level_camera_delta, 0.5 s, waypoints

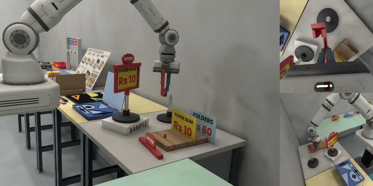R 123 246 1156, 0 100 -1, 97 0 -25, 10. Base. Camera 423, 1 23 97, 100 -4 0

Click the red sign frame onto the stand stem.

R540498592500544500498 B500500500
